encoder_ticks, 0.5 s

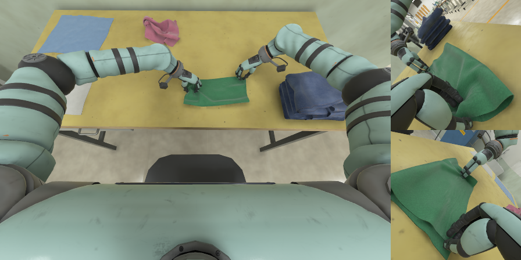R joints 66 52 -65 63 139 -75 -58, 561 -224 814, 0 0 -100, 0 100 0, 4, tips 13 31 105, 18 47 105, 3 48 105. L joints 74 40 -79 86 113 -48 -27, 492 16 813, 1 -2 -100, -4 100 -2, 26, tips 12 -18 105, 18 -56 105, 4 -58 105. Torso joints 229. Base. Head 0 63. Camera 126 0 1325, 32 0 -95, 0 -100 0
2797,2636,1303,2769,3627,1194,1387,4,13,31,105,18,47,105,3,48,105,2894,2507,1145,3023,3333,1504,1740,26,12,-18,105,18,-56,105,4,-58,105,229,0,0,2048,2047,2765

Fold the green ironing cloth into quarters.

2797,2635,1303,2766,3627,1193,1386,3,12,31,105,18,47,105,3,48,105,2896,2495,1143,3013,3329,1505,1744,2,13,-26,104,18,-48,105,4,-51,105,229,0,0,2048,2047,2764
